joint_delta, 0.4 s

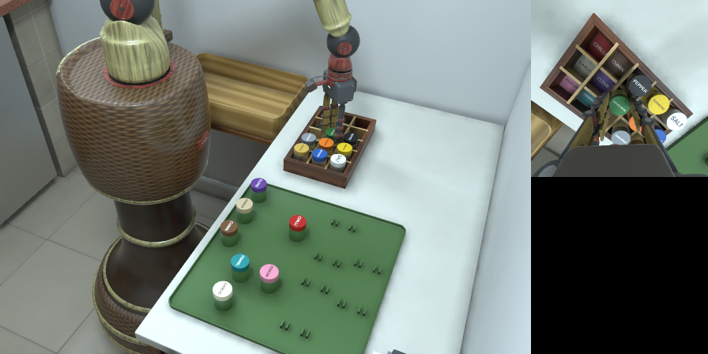R joints -20 26 39 92 0 23 -21, 521 183 808, 0 0 -100, 66 -75 0, 39. Torso joints 262. Camera 763 -1010 1702, -26 70 -66, 94 35 0

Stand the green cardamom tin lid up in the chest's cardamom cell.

R499502501499499497502516
